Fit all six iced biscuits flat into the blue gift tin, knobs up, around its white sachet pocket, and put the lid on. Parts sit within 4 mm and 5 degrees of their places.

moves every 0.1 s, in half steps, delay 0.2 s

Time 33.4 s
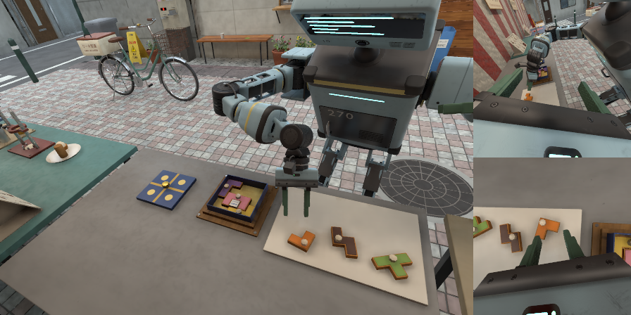C537 R536644360495584446401500510044e488591448 L610578380415523547552544573110e709620370

R609500451503480500500e571498435
R609504454503478500500
R606502454503478500500
R605502452502480499500
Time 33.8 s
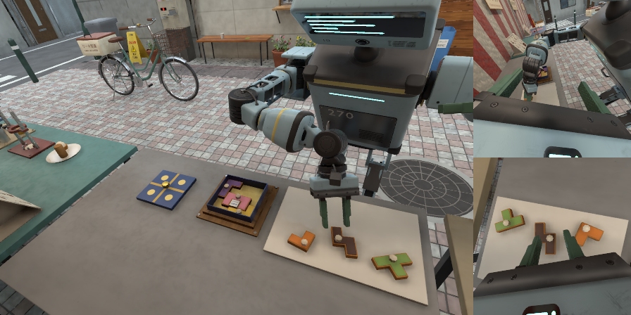C537 R560645350503586449400500494044e504592433 L610578380415523547552544573110e709620369

R591514455502482499500
R574526458500486500500
R546532467500492500500
R520530480
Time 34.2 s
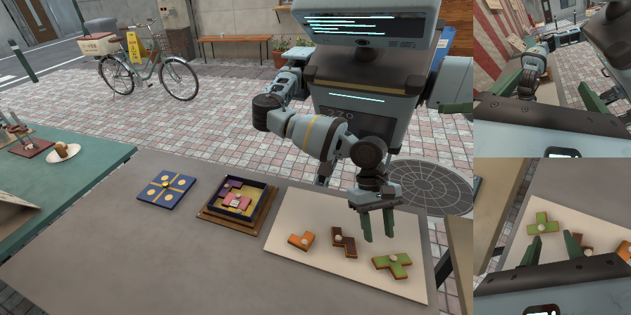C537 R580648340510587451402500481044e522595423 L610578380415523547552544573110e709620369

R503518490
hold
R497502500
hold
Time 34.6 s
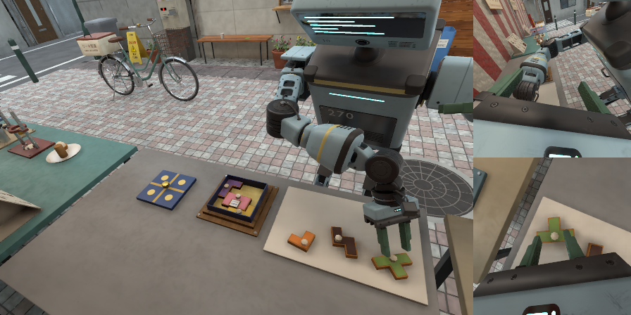C537 R583652337510587451402500480044e526598422 L610578380415523547552544573110e709620369

hold
hold
R500510493
R500522487
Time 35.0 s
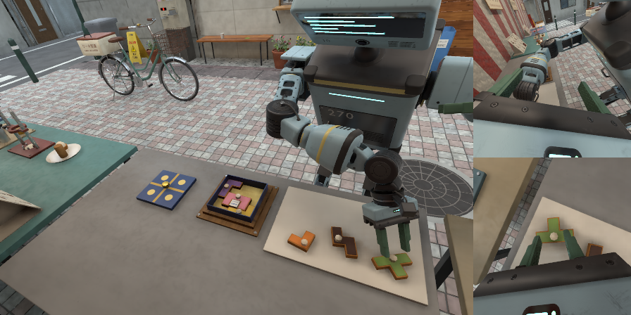C537 R582652337510587451402500480044e526598422 L610578380415523547552544573110e709620369

R500524487
R500520490500500500488
R501514494
R500506497
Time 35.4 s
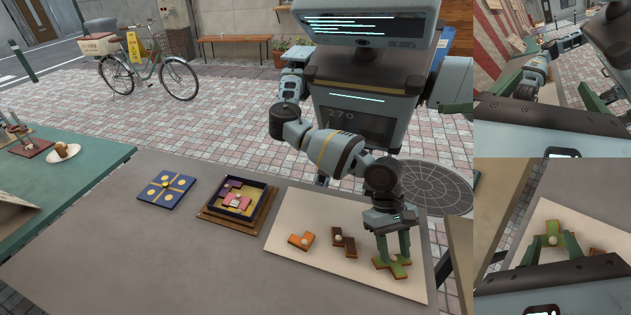C537 R582657334510587451402500480032e529601421 L610578380415523547552544573110e709620369

hold
hold
R500500500500500500482
hold
hold
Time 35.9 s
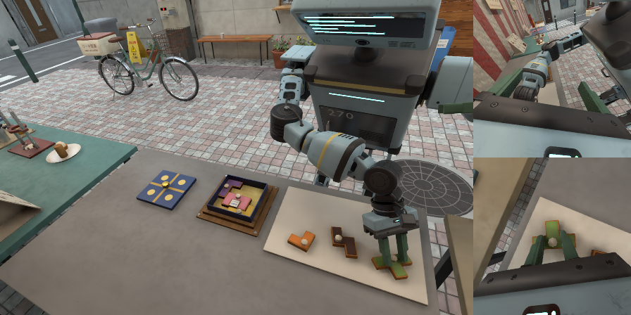C537 R582658334510587451402500480018e529601421 L610578380415523547552544573110e709620370

hold
R500500500500500500496
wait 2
R500484500
R500464500
R497446502500502500500
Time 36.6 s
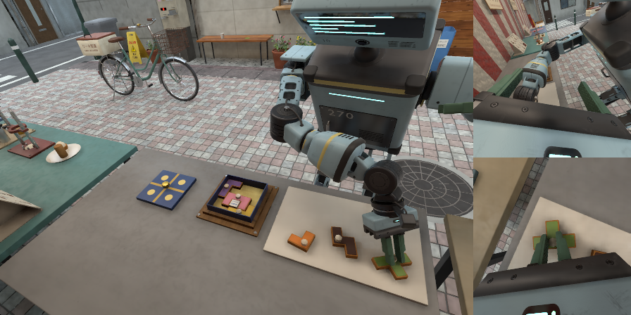C537 R582656334510587451402500480016e529601421 L610578380415523547552544573110e709620370

R487440510500508500500
R461452528500526500500
R433472547500546500500e445462520
R414488559500558500500
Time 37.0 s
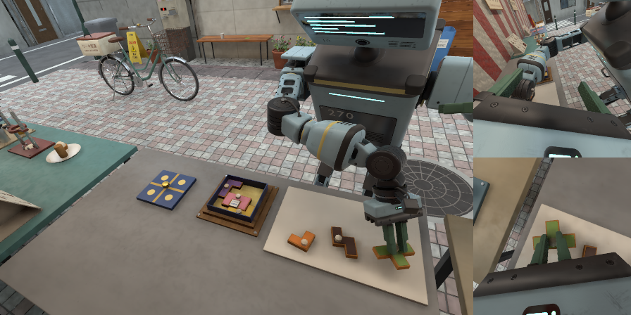C537 R579645337506587450401500489016e525594422 L610578380415522547552544573110e709620370

R412496563501560502500
R412502563503560500500
R410502564502562499500
R409502565502562499500
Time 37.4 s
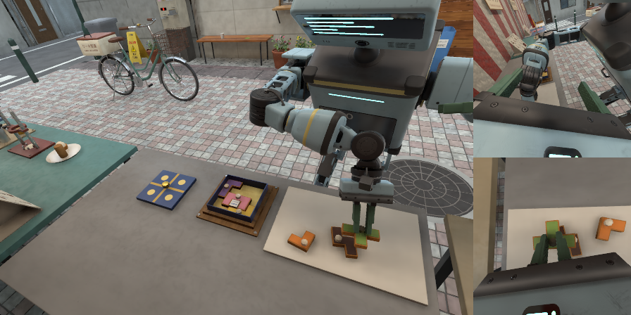C537 R557643352481586453408501538016e512589428 L610578380415522547552544573110e709620369

R412502566501562502500
R413502567501562502500e464490528
R411502568503562500500
R413504570503562500500
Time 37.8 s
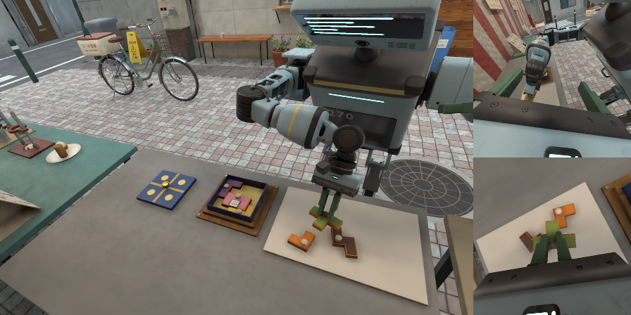C537 R541643365464586464430501571016e502587434 L610578380415522547552544574110e709620370

R414506572503562500500
R414500569500562500500e461500535
R415502570502562499500e465476537
R418502571503562500500e471456538
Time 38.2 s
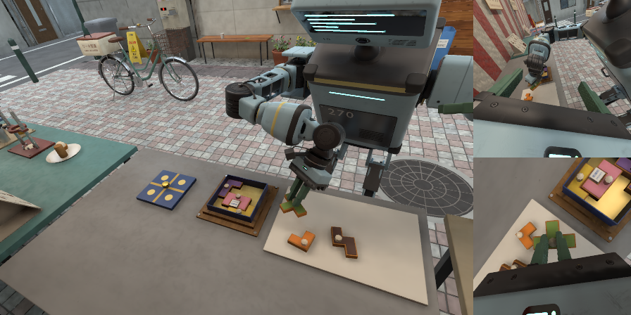C537 R522643380453587484469501595016e493588442 L610578380415523547552544573110e709620370

R418498571500562500500e473460544
R424506566502558499500e473472541
R434510559502552499500e477484536
R455514537500534500500
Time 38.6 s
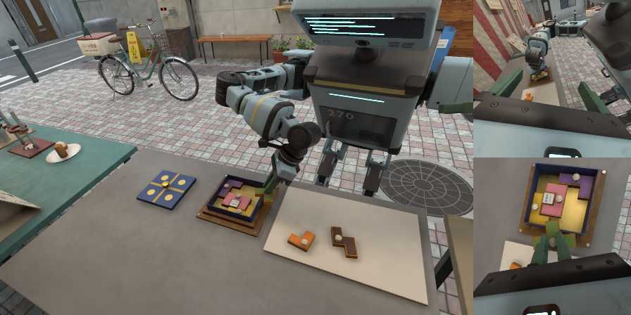C537 R505644395451587507514500599016e487580452 L610578380415522547552544573110e709620369

R479520519501516502500
R492514506501506502500
R497506502
hold
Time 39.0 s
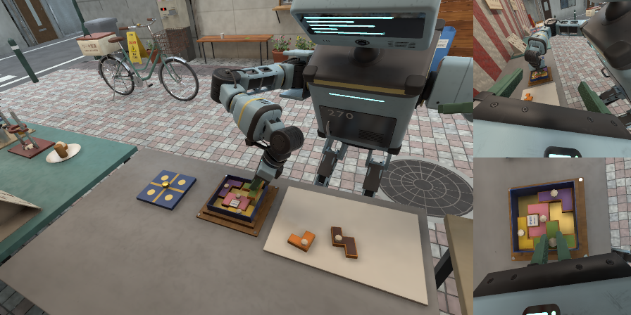C537 R498647401452586515531500595016e484581455 L610578380415522547552544573110e709620369

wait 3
R500500500
R500500500500502500500
hold
hold
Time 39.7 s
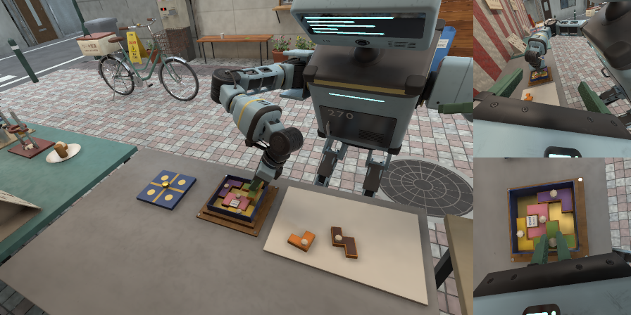C537 R498647401452586516531500595016e484581455 L610578380415523547552544573110e709620369

R500502500
R503506500
R504510499
R506510501
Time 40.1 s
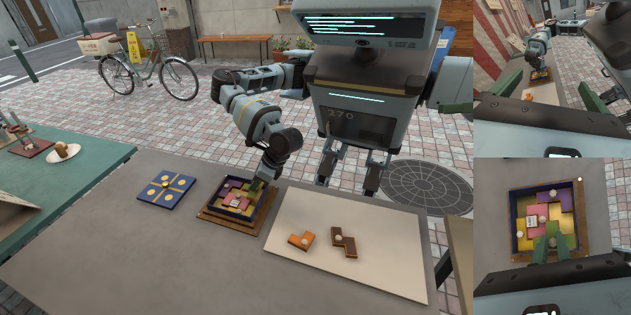C537 R498648401452586516532500595016e484581455 L610578380415523547552544573110e709620369

R504510502
R504510502
R504510502
R503512500
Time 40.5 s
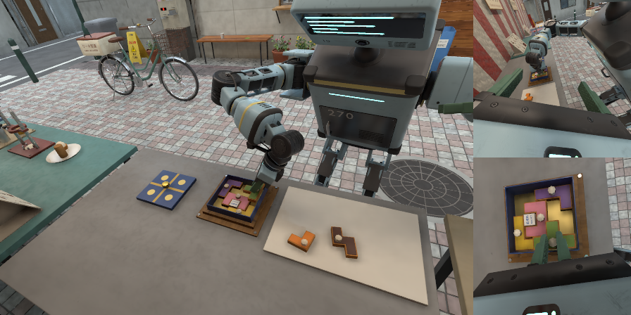C537 R499650401452586516532500595016e484582454 L610578380415523547552544573110e709620369

R503512500
R500510500
R500510500
R500510500
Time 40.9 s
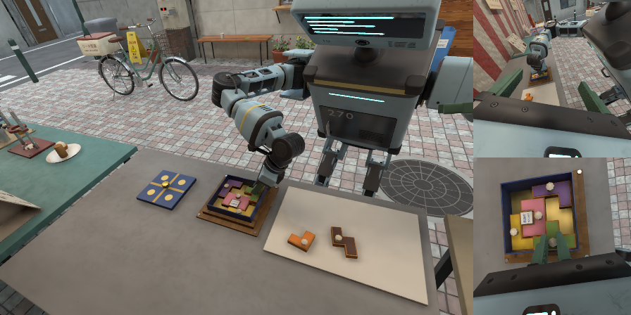C537 R500653401452586516532500595016e484584454 L610578380415523547552544573110e709620369

R500510500
R500510500
R502510499500502500500
R502510499
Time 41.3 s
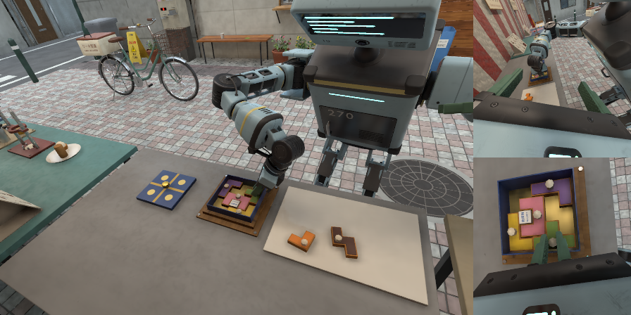C537 R500655401452586516532500595016e484585454 L610578380415523547552544573110e709620369

R500510500
R500512500
R500510500
R500500500
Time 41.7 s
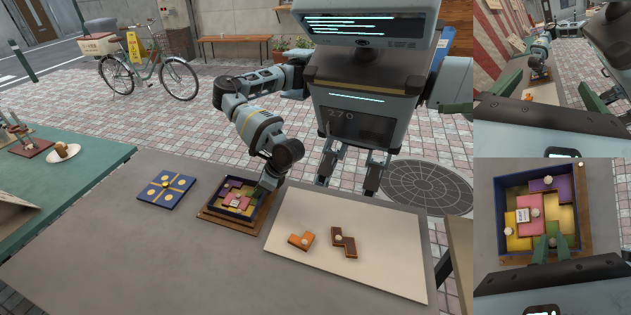C537 R500657401452586516532500595016e485586453 L610578381415523547552544573110e709620369

hold
hold
hold
hold
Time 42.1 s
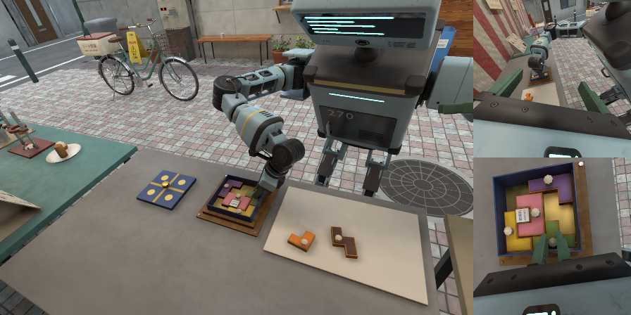C537 R500657401452586516532500595016e485586453 L610578380415523547552544573110e709620369

hold
R500500500500500500510
R500500500500500500508
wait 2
R500498500
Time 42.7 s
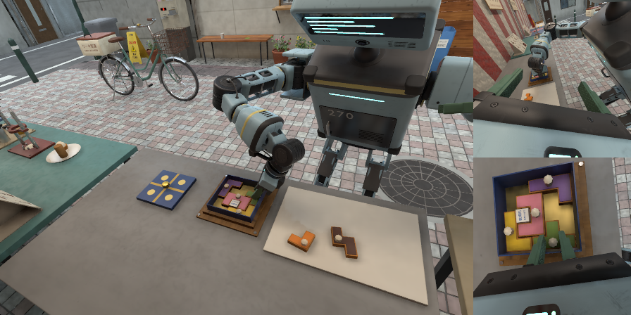C537 R500657401452586516532500595026e485586453 L610578380415523547552544573110e709620369

R497492500
R496482501
R497468502
R500456500500498500500
R511450491500492500500
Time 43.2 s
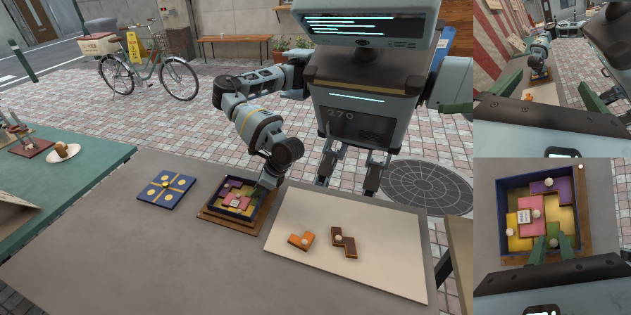C537 R499654401452586516532500595024e484584454 L610578380415523547552544573110e709620369

R527452476501486502500
R557472456502476503500
R579492442501466504519
R588502434500460507500e561492435
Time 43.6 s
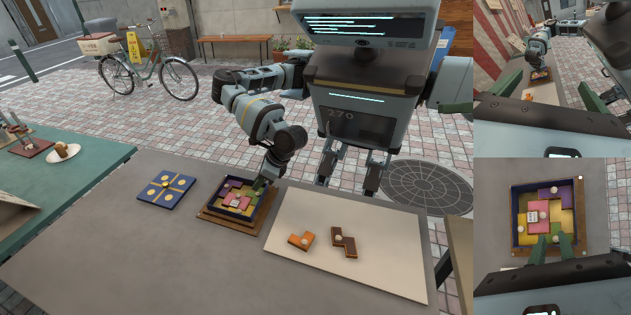C537 R504644398451586513525500597024e488580450 L610578381415523547552544573110e709620369

R590502433500460507500
R591502432499462506500
R590504433498460504500
R590502433498460504500
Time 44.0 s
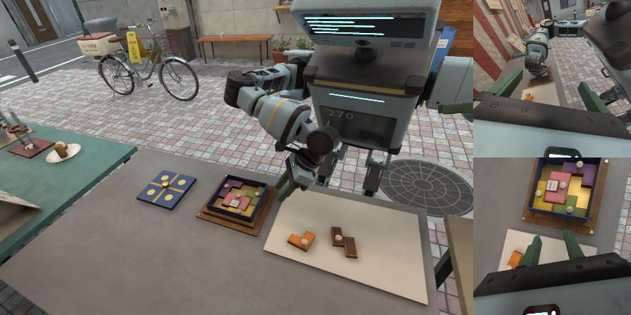C537 R523644383445584498496500600043e502579436 L610578380415523547552544573110e709620369

R591502432499460506500
R593502431498460507500
R588506434496462505500e571502468
R572518439497466502500
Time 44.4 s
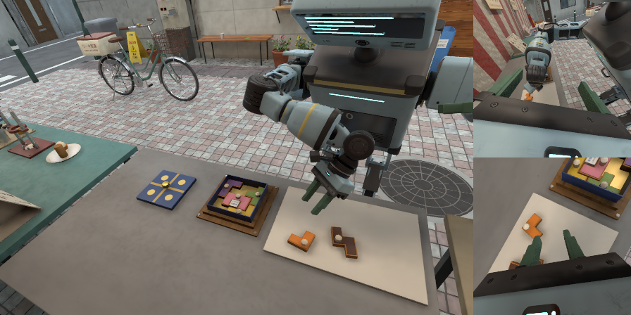C537 R543644368445581481466499594043e518581426 L610578380415523547552544573110e709620369

R551528448497472502500e539530482
R523532464497484502500e519544488
R502528483e500534497
R495516494499498498500
